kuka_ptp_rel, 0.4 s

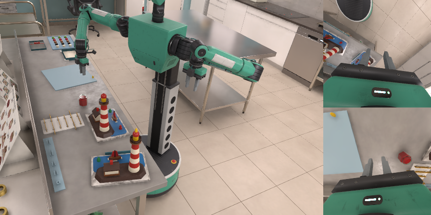R joints 60 92 -84 136 -107 72 -124, 336 -407 167, 1 1 -100, 17 99 1, 26. L joints 106 100 -78 134 -71 111 -143, 306 450 411, 0 -2 -100, 1 100 -2, 40. Torso joints 809. Base. Camera 1384 1017 1085, -68 -47 -56, -62 78 10

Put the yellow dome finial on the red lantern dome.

R: PTP_REL {A1 -3.70, A2 13.32, A3 -9.34, A4 1.44, A5 -5.14, A6 -13.01, A7 -8.74}
L: PTP_REL {A1 0.09, A2 -0.22, A3 0.16, A4 -0.17, A5 0.19, A6 0.22, A7 0.12}
SET_torso({t1 -1.8})
